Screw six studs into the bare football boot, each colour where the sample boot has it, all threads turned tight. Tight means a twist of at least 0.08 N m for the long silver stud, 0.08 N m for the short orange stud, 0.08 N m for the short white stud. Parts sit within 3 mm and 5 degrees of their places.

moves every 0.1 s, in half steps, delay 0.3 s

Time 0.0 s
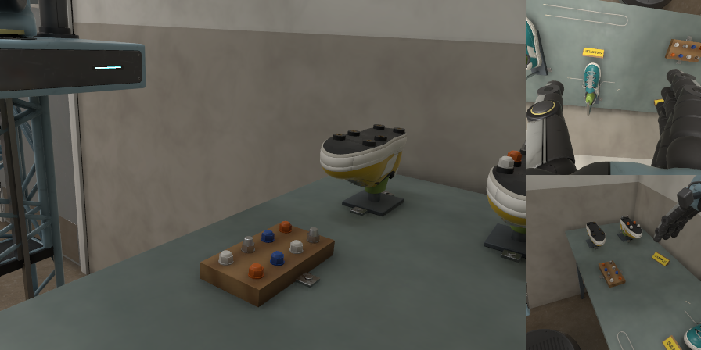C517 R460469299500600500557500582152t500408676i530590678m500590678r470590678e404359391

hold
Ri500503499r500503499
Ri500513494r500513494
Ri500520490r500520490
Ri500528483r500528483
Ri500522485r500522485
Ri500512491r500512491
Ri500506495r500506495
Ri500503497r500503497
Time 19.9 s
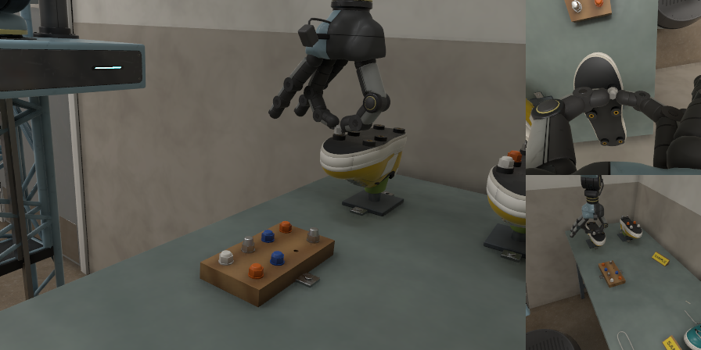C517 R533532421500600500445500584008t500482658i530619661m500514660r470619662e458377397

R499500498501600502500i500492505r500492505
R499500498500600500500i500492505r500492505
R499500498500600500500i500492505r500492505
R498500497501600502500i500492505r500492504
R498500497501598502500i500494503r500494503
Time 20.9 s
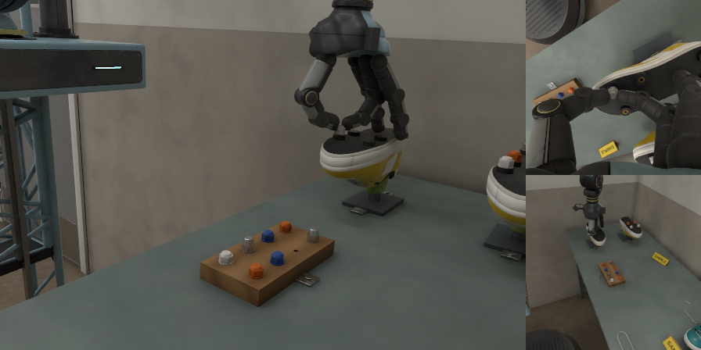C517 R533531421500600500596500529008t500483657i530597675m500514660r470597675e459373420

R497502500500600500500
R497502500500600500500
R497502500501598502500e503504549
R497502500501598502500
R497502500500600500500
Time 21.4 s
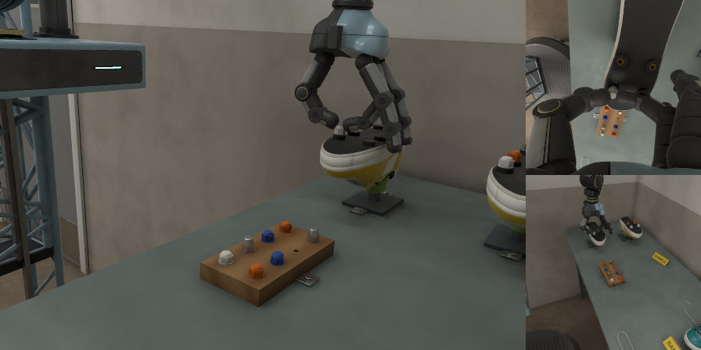C517 R533531421501600500580500440007t500483658i530595676m500514660r470595677e460373430

R497502500498600501500
R496502501498600501500
R496502501501600502500
R497502500501598502500
R497502500500598500500
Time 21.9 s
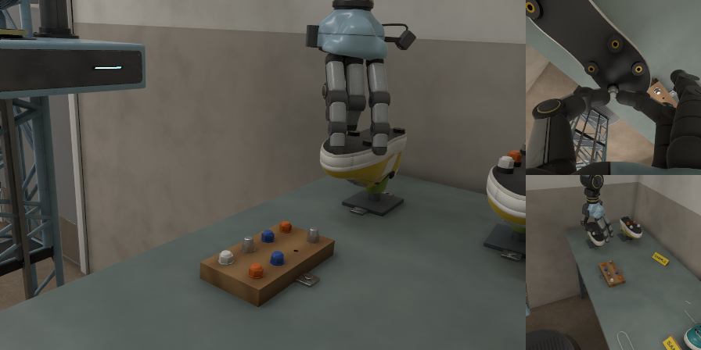C517 R533531420500600500499500400007t500483658i530595676m500514660r470595677e460374442

R498502501500600500500
R498502501500600500500
R498502501500598503500
R498502501500598503500
R499502498500600500500
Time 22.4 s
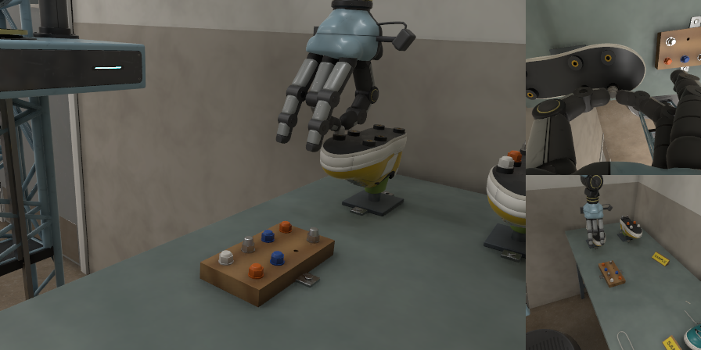C517 R533531420501600501419501441007t500483658i530595676m500514660r470594677e461377453

R499502498500596500500
R499502498500562500500
R499502498498524501500
R499502498
hold
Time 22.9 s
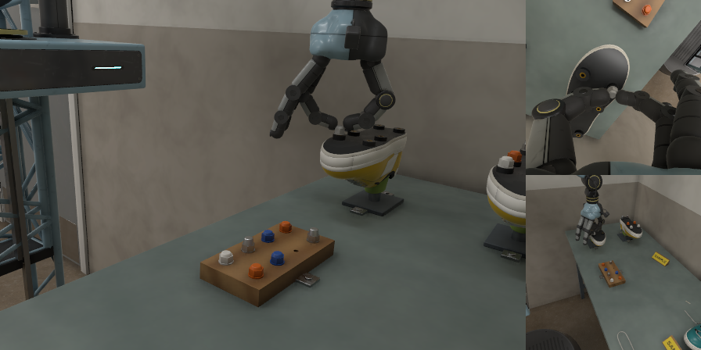C517 R533531421501600500404500528007t500483658i530595676m500513660r470594677e462383468

Rt500503499m500494497
R499500498500496500500t500501500m500498499
R499498498500494500500t500499500m500501500
R499498498500486500500
R500496500500474500500t500499500m500502500
R500496500500444500500t500497500i500508496m500504500r500509496
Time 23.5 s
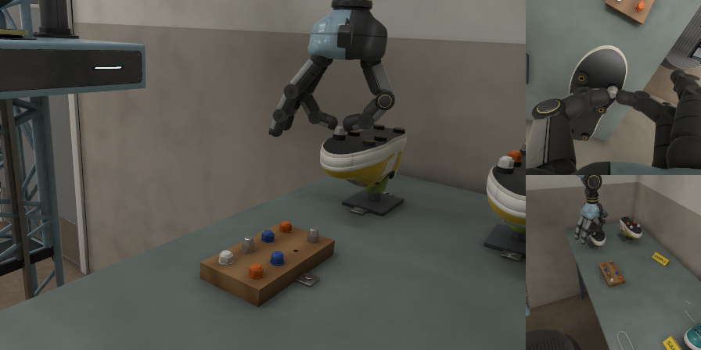C517 R533531421500600500404500529007t500483658i530595676m500513660r470594677e462383468

R500496500500416500500i500510495m500504500r500510495
R499496498500404500500i500518490r500517490
R500496500500402500500i500518488r500515490
R500498500500400500500i500516489r500516489e496484457
R500500500500400500500i500511491r500513490
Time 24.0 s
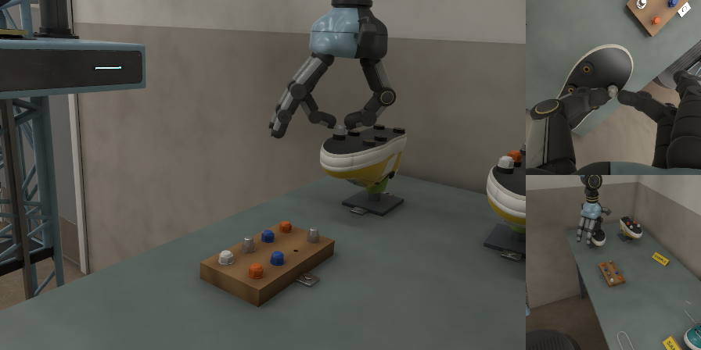C517 R533530421500600500401500490013t500480658i530601673m500517660r470601674e461380462

R500500500500400500500i500507494
R500498500500402500500r500505496
R500498500500402500500
R500500500500400500500i500501499
R499500498500400500500i500501499
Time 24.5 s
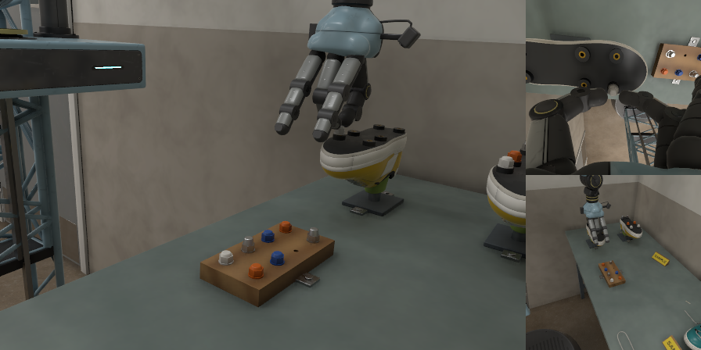C517 R533530421500600500449500414015t500479658i530622659m500518660r470622659e460376450

R499498498500402500500
R500498500500402500500
R500500500500402500500
R499500498500402500500
R499500498500402500500
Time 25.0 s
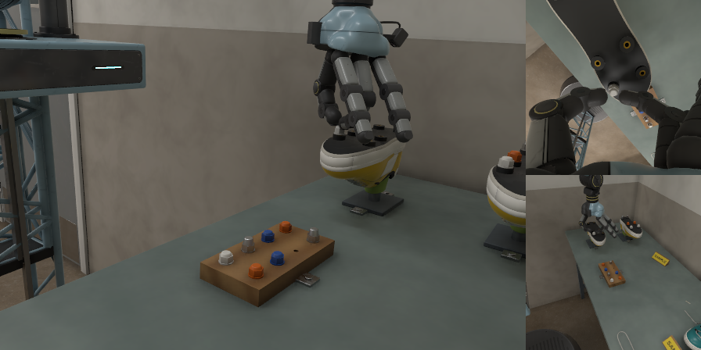C517 R533530421500600499547499412015t500479658i530624657m500518660r470625657e459373436

R500500500500402500500
R500500500500400500500
R499500498500400500500
R499498498501402502500
R500500500501402502500e498502466
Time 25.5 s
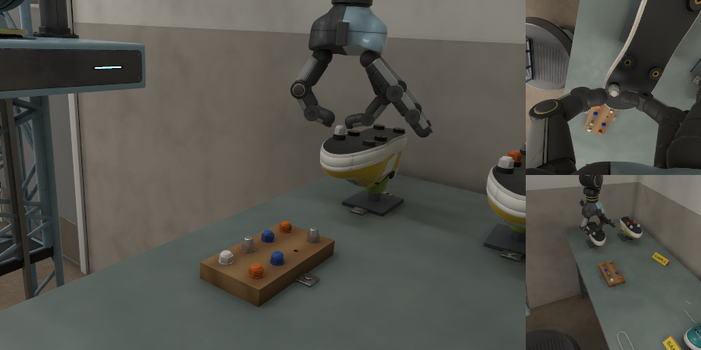C517 R533530421500600499597499475015t500479658i530624657m500518660r470625657e459372428

R500500500500402500500
R500500500500402500500
R499500498500402500500
R499502498500400500500
R500500500500400500500
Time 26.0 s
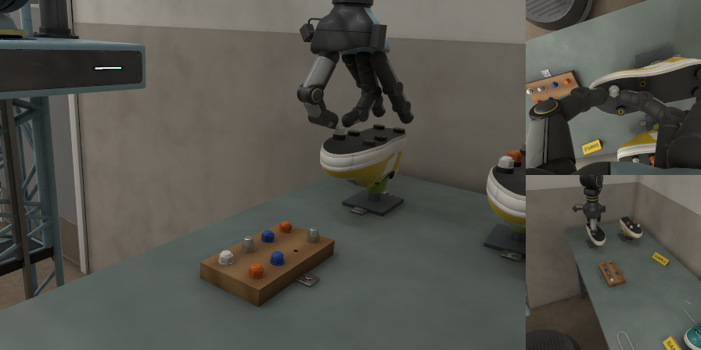C517 R533530421500600500578500563015t500479658i530624657m500518660r470625657e458373418

R500500500500402500500
R499502498500402500500
R500502500502402499500
R502504499502400499500
R502504499500398500500
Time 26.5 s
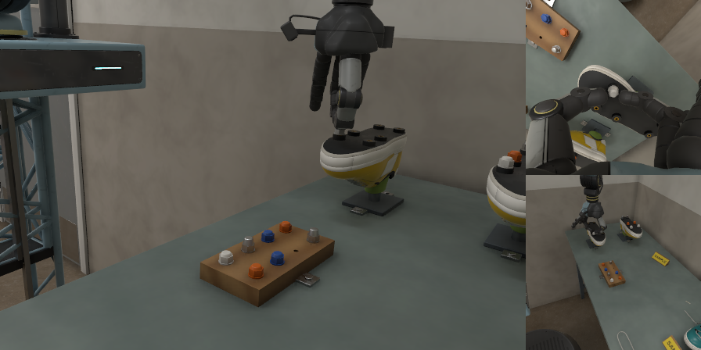C517 R533530420500600500496500600015t500479658i530624657m500518660r470625657e458374406

R500504500500398500500
R498504501500400500500
R499504498499420498500e502512468
R500502500500458500500
hold
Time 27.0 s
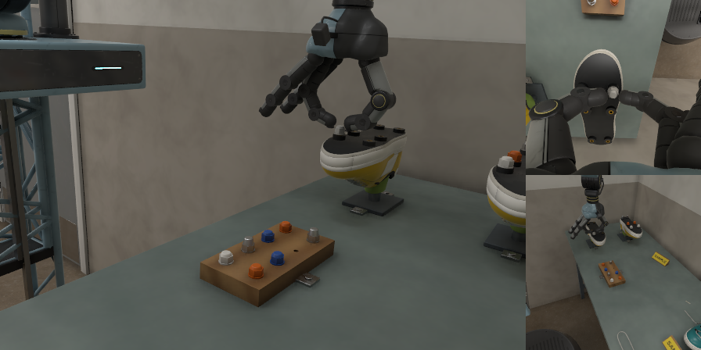C517 R533531420500600500417500555015t500479658i530625657m500518660r470624657e458378393

hold
hold
Rt500503500m500497500
R500500500500504500500t500505500m500495500
R500500500500514500500t500505500m500495500
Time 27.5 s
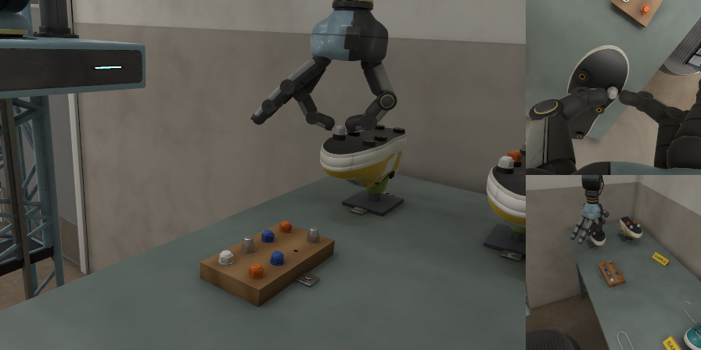C517 R533532420500600500402500521015t500479658i530625657m500518660r470624657e459380388

R500500500500530500500t500505500m500495500
R499500498500558500500t500500499m500499499
R497500500500584500500t500501498i500498502m500496497r500499501
R498502501500598500500t500502498i500495505m500494497r500495504
R500500500500602500500i500493506r500493506
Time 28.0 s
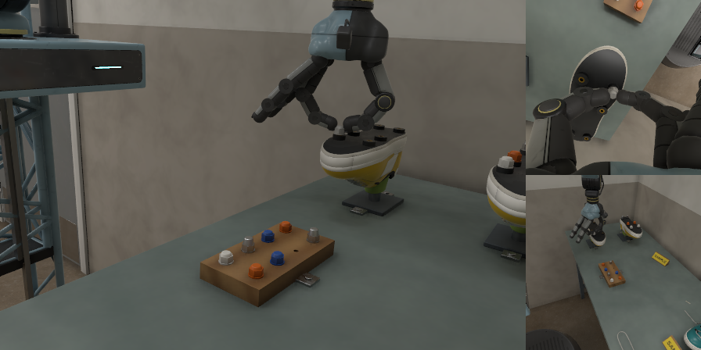C517 R533532420500600500407500537008t500483659i530625657m500514661r470624657e459379390

R500500500500602500500t500504498i500492506m500494497r500492506
R500500500500602500500i500492506m500493497r500492506
R499500498500604500500i500492506r500492506
R499500498501604502500i500492505r500492505
R499500498501602502500i500492505r500492505
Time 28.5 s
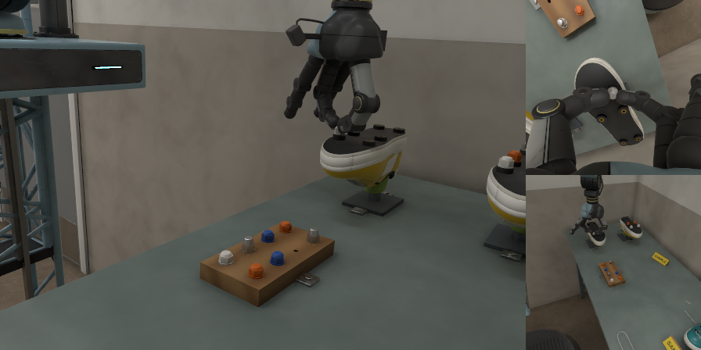C517 R533532421500600500473500596008t500482658i530616664m500514660r470617664e459376402

R499500498500602500500i500492505m500492496r500492505
R499500498500604500500i500492505r500492505
R499500498500604500500i500492505r500492504
R498500497500602500500i500494503r500495502e503498549
R496500498501602502500r500497501
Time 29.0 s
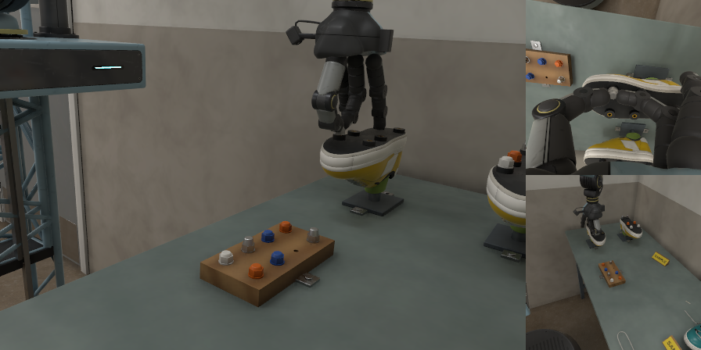C517 R533532421500600500564500577008t500483658i530605671m500514660r470605672e459373413

R497500500501602502500r500496502
R497500500501602502500i500498501
R497500500498602501500i500497501
R497502500498604501500
R497502500500604500500
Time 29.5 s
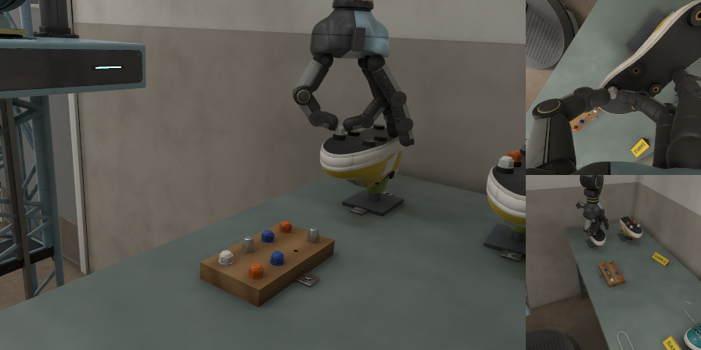C517 R533531421500600501600500492008t500483658i530597675m500514660r470597676e460373425

R497502500500602500500
R497502500501602502500
R496502501501602502500
R496502501500602500500
R496502501500604500500
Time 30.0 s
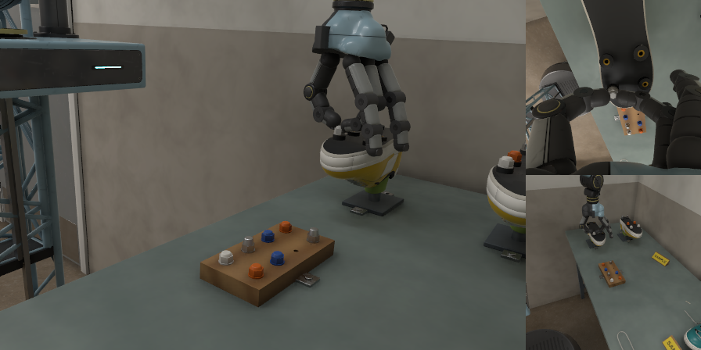C517 R533531421500600500550500413008t500483658i530594676m500514660r470595677e460373436

R496502501500604500500e505514555
R496502501500602503500
R497502502500602503500
R498502501500602500500
R498502501500600500500
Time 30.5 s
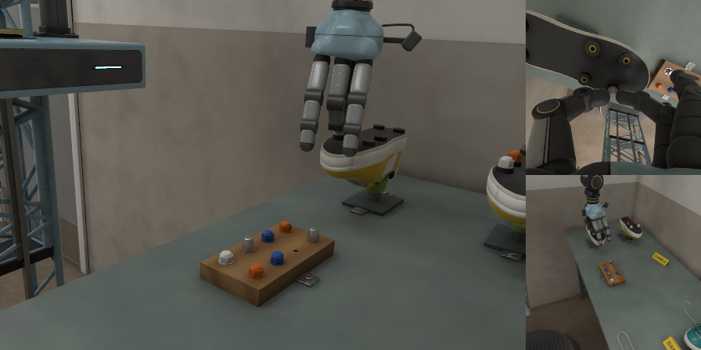C517 R533531420501600500457501410007t500483658i530594676m500514660r470595677e461376448

R498502501500598500500
R498502501501598502500
R498502501501598502500
R500502500498576501500
R499502498498538501500
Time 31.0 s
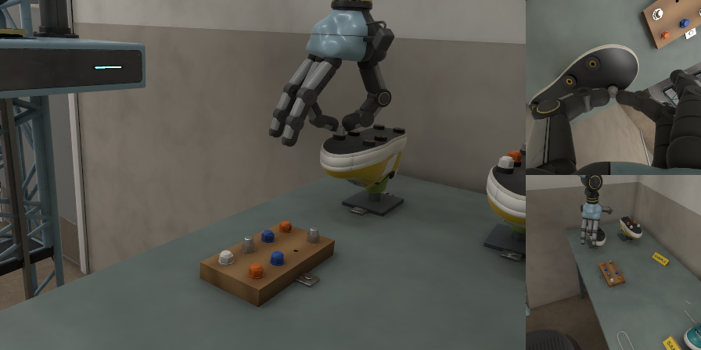C517 R533531421501600500402501481007t500483658i530594676m500513660r470595677e462380461

R499502498
hold
hold
R499500498t500502499m500496498
R499498498500494500500t500501500m500499500
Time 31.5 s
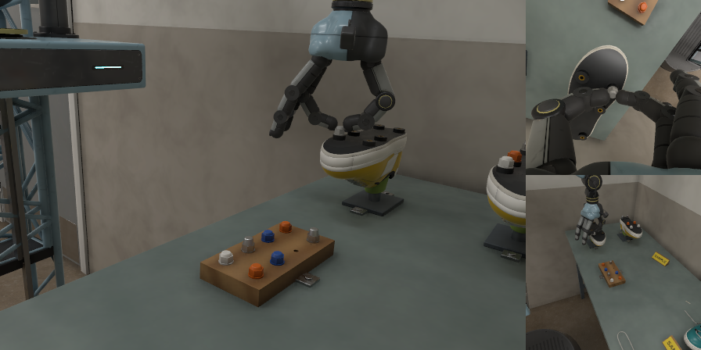C517 R533531421500600500403500526007t500483658i530594676m500513660r470595677e463384469

R499496498500484500500t500499500m500501500
R499496498500470500500
R500496500500442500500t500498500m500502500
R500496500500416500500m500502500
R500496500500402500500t500497500i500502499m500503500r500502499
R500496500500400500500t500499500i500515492m500503500r500516491
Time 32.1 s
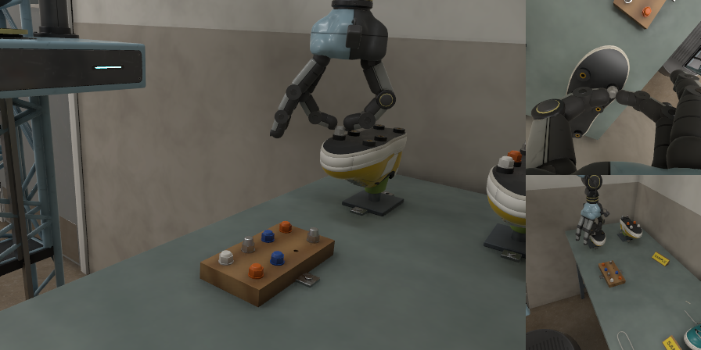C517 R533531420500600500401500514009t500482658i530594676m500514660r470595677e462382467

R500498500500400500500i500520489r500519489
R500500500500402500500i500520488r500519488
R500498500502402499500i500515489r500515489e495488458
R500498500500400500500i500511491r500511491
R500500500500400500500r500508494
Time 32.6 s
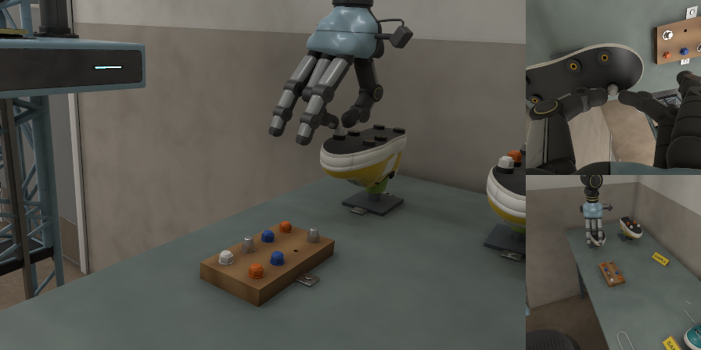C517 R533530421500600500425500434014t500480658i530607670m500517660r470607670e461377455

R500500500500402500500
R499500498500402500500i500502498
R497498500500400500500
R500498500502400499500
R500500500502402499500
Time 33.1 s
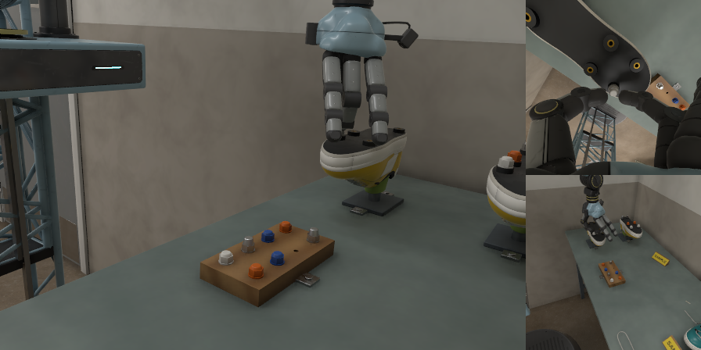C517 R533530421500600500517500402015t500480658i530624658m500518660r470625657e460374441

R500500500500402500500
R500500500500402500500
R499500498500402500500
R499500498500402500500
R500500500500400500500
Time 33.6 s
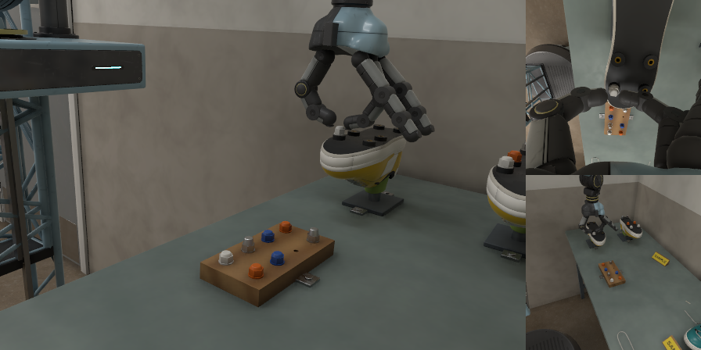C517 R533530421500600500585500447015t500480658i530624657m500518660r470624657e459373432

R500500500500400500500
R499500498500402500500
R499500498500402500500
R499500498500402500500e498502466
R500500500500402500500
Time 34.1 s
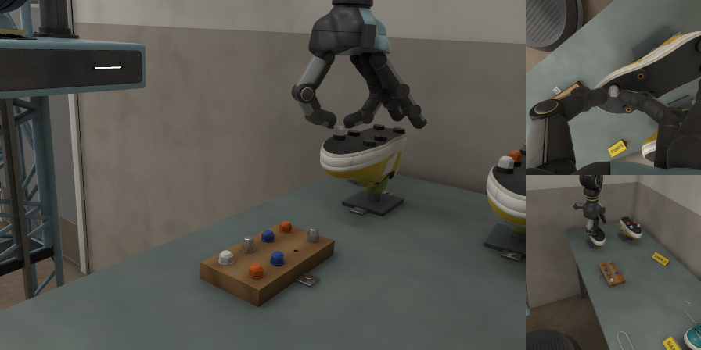C517 R533530421500600500593500537015t500480658i530624657m500518660r470624657e459373421

R500500500500400500500
R502500499500400500500
R500500497500402500500
R500500500500402500500
R498502501500400500500
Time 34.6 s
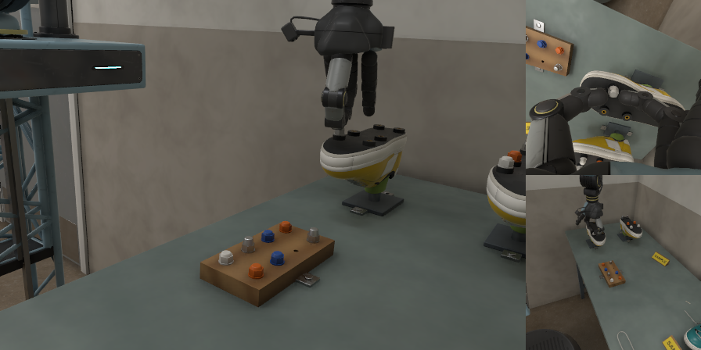C517 R533530421500600500526500596015t500480658i530624657m500518660r470624657e458373411

R500504500500400500500
R500506500502398499500
R499504498502398499500
R499504498500400500500e502516458
R500502500500424500500
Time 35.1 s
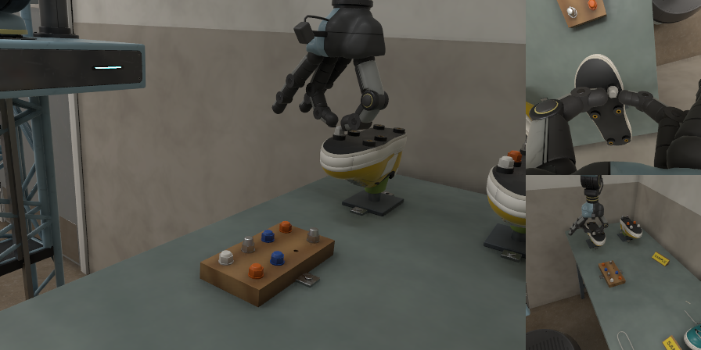C517 R533531420500600500438500579015t500480658i530625657m500518660r470624657e458376399

R501502502500464500500
hold
hold
hold
Rt500504500m500496500
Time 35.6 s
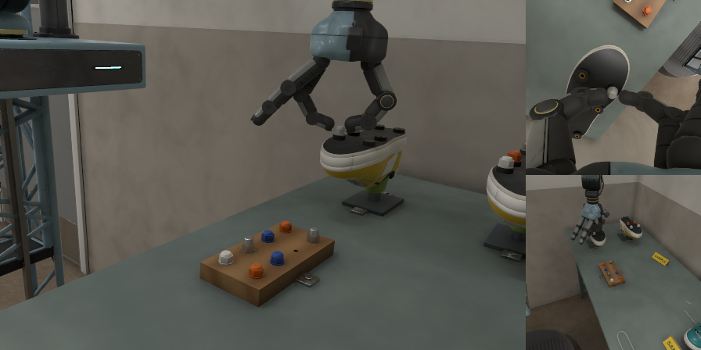C517 R533532420500600500401500517015t500480658i530625657m500518660r470624657e459380389

R500500500500504500500t500505500m500495500
R500500500500514500500t500505500m500495500
R500500500500528500500t500501500m500495500
R497500500500558500500t500501499i500499501m500496498
R497502500500586500500t500502498i500496504m500495497r500498502
